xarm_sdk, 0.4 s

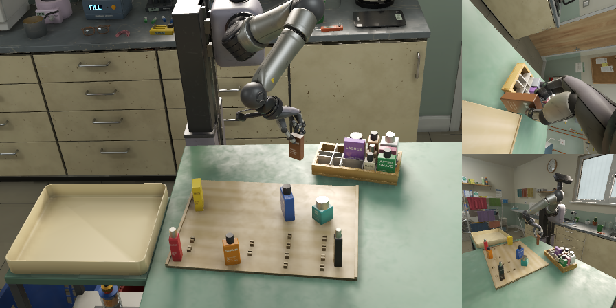R 234 -447 158, 36 -24 -90, 54 84 0, 16, tips 13 25 105, 21 53 106, 5 54 105, -8 34 52. Base. Camera 268 -1876 1102, -13 81 -57, 99 10 -8
arm.set_servo_cartesian([233.7, -447.4, 158.0, -179.7, 25.6, 147.3])
arm.set_gripper_position(164)
arm.move_thumb(12.5, 25.4, 104.7)
arm.move_index(20.6, 53.2, 105.6)
arm.move_middle(5.3, 54.0, 105.4)
arm.move_ring(-8.2, 33.8, 51.8)
base.move(0.0, 0.0, 0.0)

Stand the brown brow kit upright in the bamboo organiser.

arm.set_servo_cartesian([313.5, -372.1, 130.6, -180.2, 25.5, 165.2])
arm.set_gripper_position(8)
arm.move_thumb(13.2, 32.2, 103.1)
arm.move_index(20.0, 49.3, 104.6)
arm.move_middle(5.2, 51.3, 104.5)
arm.move_ring(-8.2, 33.9, 51.7)
base.move(0.2, 0.2, 0.0)
